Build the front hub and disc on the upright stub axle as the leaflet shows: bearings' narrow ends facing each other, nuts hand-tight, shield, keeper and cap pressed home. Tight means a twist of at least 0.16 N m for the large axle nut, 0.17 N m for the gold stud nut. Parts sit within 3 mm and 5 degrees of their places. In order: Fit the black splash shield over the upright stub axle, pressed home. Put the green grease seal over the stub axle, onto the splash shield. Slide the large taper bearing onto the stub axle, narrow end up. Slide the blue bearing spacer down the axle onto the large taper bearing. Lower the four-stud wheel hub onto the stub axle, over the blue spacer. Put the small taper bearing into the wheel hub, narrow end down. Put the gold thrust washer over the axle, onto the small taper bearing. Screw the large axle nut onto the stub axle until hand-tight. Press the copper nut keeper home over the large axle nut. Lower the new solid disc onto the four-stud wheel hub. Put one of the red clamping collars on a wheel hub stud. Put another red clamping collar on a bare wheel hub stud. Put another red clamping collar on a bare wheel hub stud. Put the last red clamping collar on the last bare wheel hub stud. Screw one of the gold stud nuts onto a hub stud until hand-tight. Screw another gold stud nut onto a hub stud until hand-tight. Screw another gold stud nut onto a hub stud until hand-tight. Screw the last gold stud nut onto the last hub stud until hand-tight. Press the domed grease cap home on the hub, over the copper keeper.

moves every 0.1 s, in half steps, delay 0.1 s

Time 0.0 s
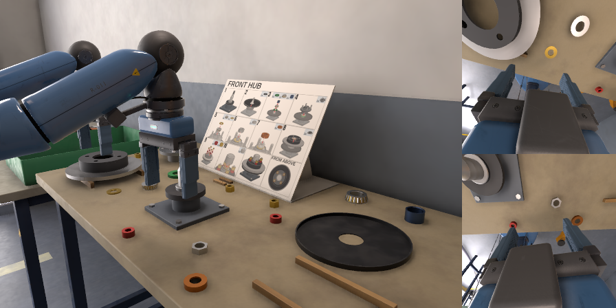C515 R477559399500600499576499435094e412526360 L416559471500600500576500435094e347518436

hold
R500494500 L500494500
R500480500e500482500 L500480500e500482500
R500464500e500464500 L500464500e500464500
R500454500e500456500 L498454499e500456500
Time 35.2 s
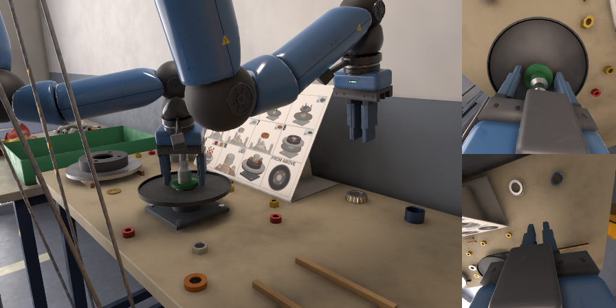C515 R569543421512599510559500419018e502514372 L478570439501598520600500494068e399517412

hold
hold
R506524520497498503540 L497466500
R513552541496496504540 L497430500
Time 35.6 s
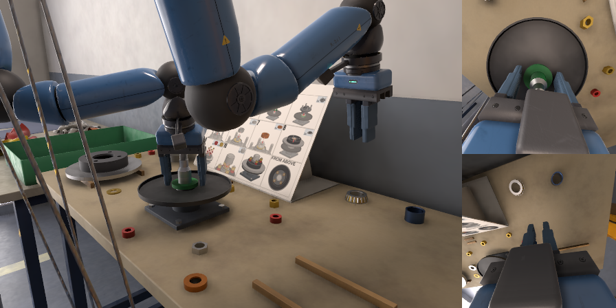C515 R569543422512599509559500420018e502514372 L478569439501598520600500494068e399517412

R519568555496496507540 L493410507
R524576562494494509540 L485406519499500501500
R525580566493494507540 L465422539
R524578565493494507540 L444446557
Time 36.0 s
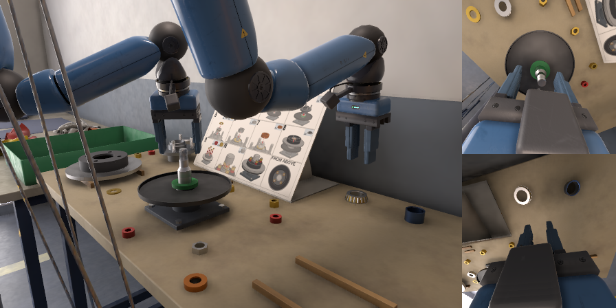C515 R575561436505600504563500422045e511510382 L474548443501598520600500494068e400517413

R519572561494494509527 L428472566499500501500
R516562555496496507500 L418490568
R512548542497496503500 L415496571
R510532527 L419498572499498501500
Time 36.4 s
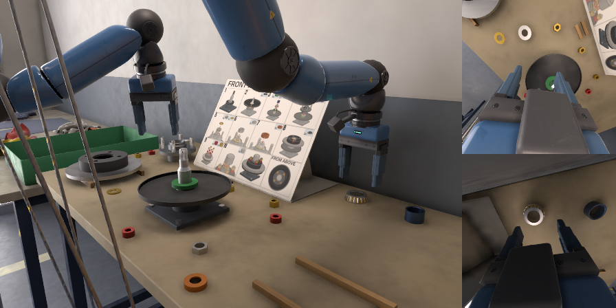C515 R578576448500600500566500425072e522502394 L457544458501598519600500493068e392517411

R506516514 L421498573
R501504504 L421498573
L419498572
L419498572500500500500
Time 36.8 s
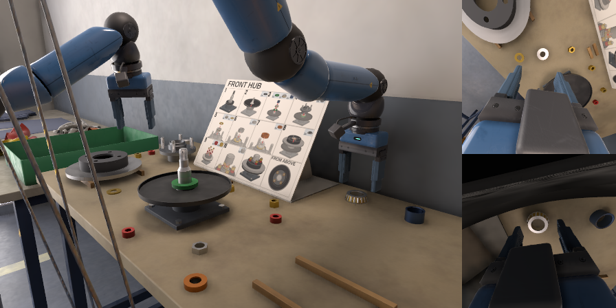C515 R579578450500600500566500425072e523500396 L440544474501598518600500494068e389517410

L419498575
L418498576
L419498575500500503500
L421498573
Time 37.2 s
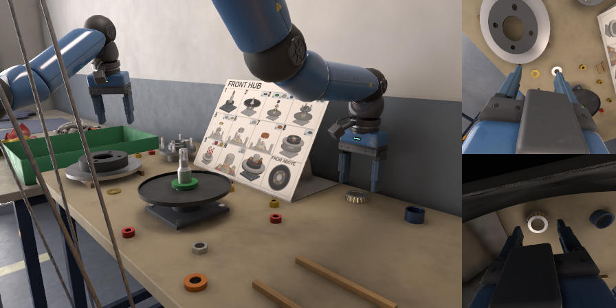C515 R579578450500600500566500425072e523500396 L422543491501599517600500494068e391517414

L421500573499500501500
L421498573
L421498573
L425498569
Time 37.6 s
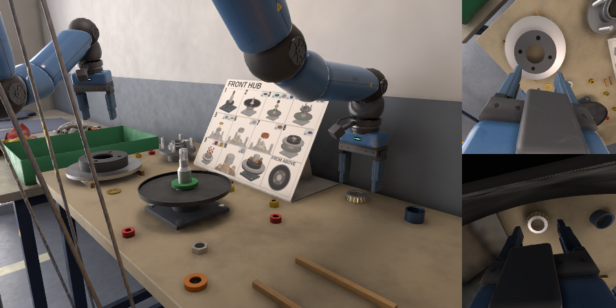C515 R579578450500600500566500425072e523500396 L407543505501599516600500494068e392516421

L437498559499498501500
L454498545
L474498524
hold
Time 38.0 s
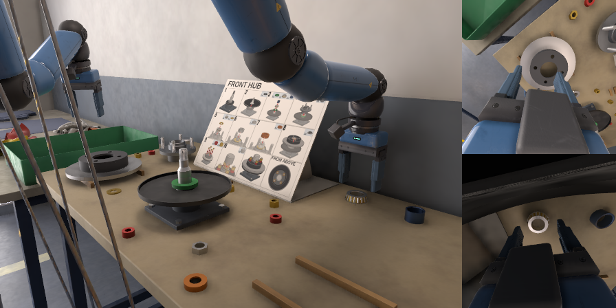C515 R579578450500600500566500425072e523500396 L395543516501599515600500495068e391514432

hold
hold
hold
hold
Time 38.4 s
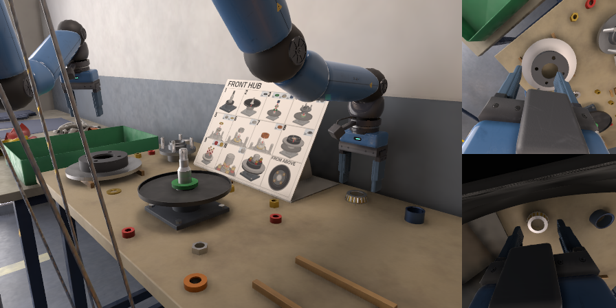C515 R579578449500600500566500425072e523500396 L394542516501599515600500495068e390514433

R501500501
R501502501
hold
hold
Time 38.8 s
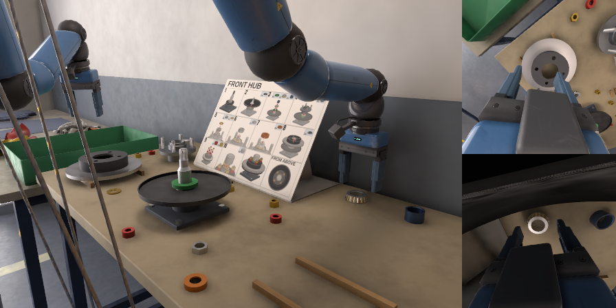C515 R579578450500600500566500425072e523500396 L394543516501599515600500495068e390514433

R500498500
R500502500
R497520500
R493538499
R493538502
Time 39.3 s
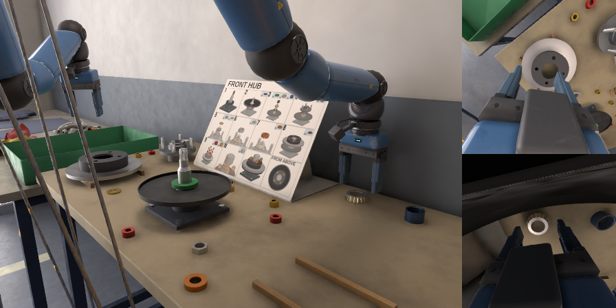C515 R579581450500600500566500425072e524499397 L394543516501599515600500495068e390514433

R496528501
R497514500500500500500
R499504499
hold
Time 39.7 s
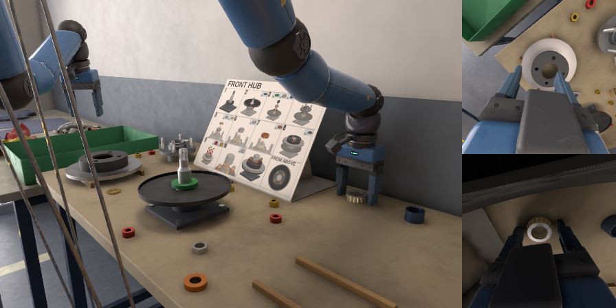C515 R578586450500600500566500425072e525498398 L394543516501599515600500495068e390514433

R501500499500500500460
R500500500500500500460
R500500500500500500460
hold
